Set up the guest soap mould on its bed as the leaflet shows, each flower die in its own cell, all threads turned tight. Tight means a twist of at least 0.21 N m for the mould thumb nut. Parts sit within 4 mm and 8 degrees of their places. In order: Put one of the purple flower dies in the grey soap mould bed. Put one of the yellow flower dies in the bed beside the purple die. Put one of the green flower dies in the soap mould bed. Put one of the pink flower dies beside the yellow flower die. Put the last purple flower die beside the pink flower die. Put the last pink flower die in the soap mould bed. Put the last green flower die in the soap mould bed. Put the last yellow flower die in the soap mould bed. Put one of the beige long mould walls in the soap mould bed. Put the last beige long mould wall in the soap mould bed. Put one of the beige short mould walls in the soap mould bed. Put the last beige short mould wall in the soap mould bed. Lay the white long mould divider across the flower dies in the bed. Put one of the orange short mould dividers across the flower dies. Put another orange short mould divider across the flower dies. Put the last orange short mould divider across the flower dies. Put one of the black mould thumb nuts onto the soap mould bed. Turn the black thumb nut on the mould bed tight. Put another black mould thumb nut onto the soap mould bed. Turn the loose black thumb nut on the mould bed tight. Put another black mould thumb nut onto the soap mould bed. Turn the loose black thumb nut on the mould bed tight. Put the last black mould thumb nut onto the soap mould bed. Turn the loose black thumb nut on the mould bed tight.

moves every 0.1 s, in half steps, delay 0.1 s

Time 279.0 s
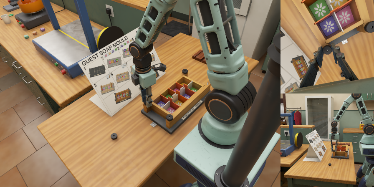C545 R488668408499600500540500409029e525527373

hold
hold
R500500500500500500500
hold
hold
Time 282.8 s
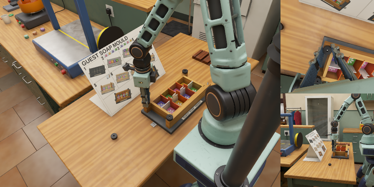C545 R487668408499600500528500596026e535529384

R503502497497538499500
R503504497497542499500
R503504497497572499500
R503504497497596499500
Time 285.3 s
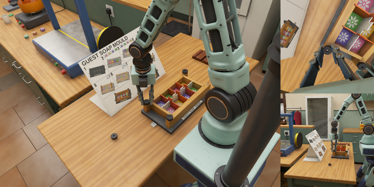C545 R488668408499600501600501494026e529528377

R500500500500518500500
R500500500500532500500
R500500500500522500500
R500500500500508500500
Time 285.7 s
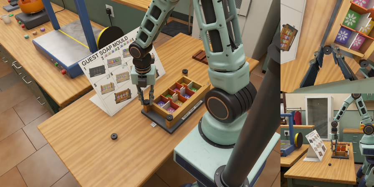C545 R488668408499600501599501485026e528528377

hold
hold
R500500500500518500500
R500500500500532500500
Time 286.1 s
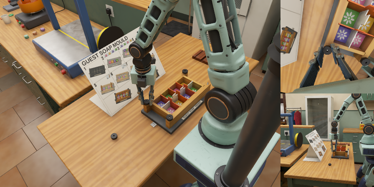C545 R488668408500600501598501479026e528528377

R500500500500524500500
hold
hold
R500500500500524500500
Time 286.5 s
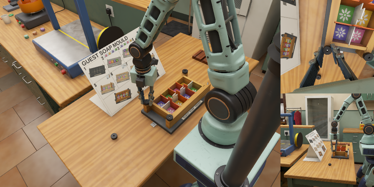C545 R488668408500600501594501465026e528528376

R500500500500542500500
R498500501500530500500
R498500501500514500500
hold
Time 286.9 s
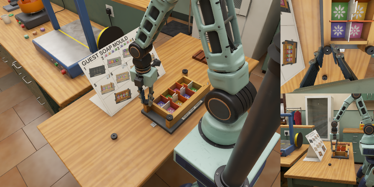C545 R488668408500600501586501449026e527528375

hold
R498500501500502500519
hold
hold
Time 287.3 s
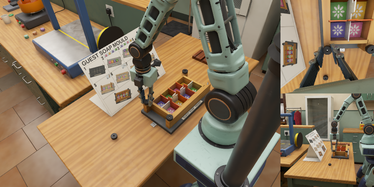C545 R488668408500600501585501447026e527528375

hold
hold
hold
R499488498500496500506
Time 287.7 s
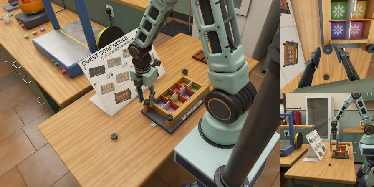C545 R487668408500600501584501446046e527528375

R497468497500486500500
R481454481500472500500
R456452458500458500500
R431470437499450498500
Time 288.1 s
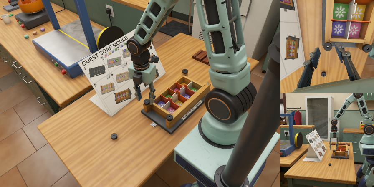C545 R486662406499600501590501456052e530526371

R414500424497444499500
R408528420497442499500
R408540420498440501500
R418544423499444503500
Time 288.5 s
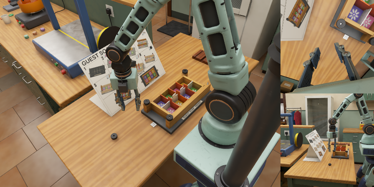C545 R468661391501600500600499496052e523527370

R429546432501450502500
R445544447501462502500
R463540468499478503500
R483528487499490503500
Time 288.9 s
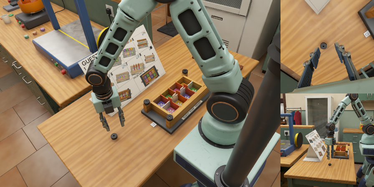C545 R452671377501600501594499534052e508535372

R497512497
hold
hold
R500500500
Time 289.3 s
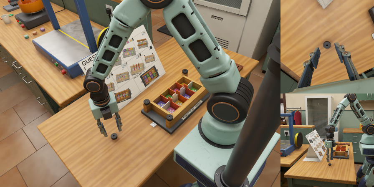C545 R449674375500600500593500538052e504537373

R500512500
R500530500
R498544501
R500544500
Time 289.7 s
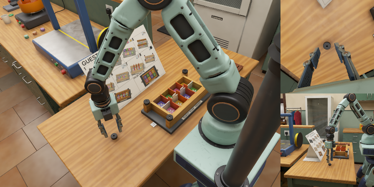C545 R449677375500600500593500538052e502538373

R500532500500500500500
R500516500
R500508500500500500472
hold
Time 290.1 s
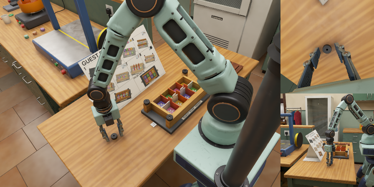C545 R449685375500600500593500538052e497542374

hold
R500500500
hold
hold
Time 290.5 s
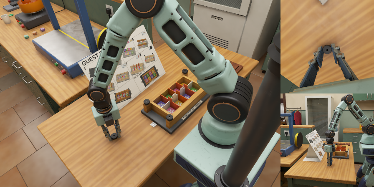C545 R449685375500600500593500538028e497543374

hold
hold
R501478502
R506454504500498500500
R519428512500484500500
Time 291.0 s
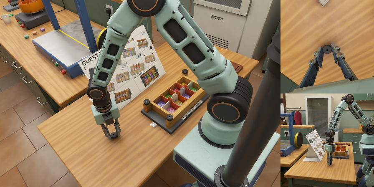C545 R449682376500600500593500538028e498541374

R536412523500468500500
R560416538499458498500
R583432549499450498500
R597454557499448498500
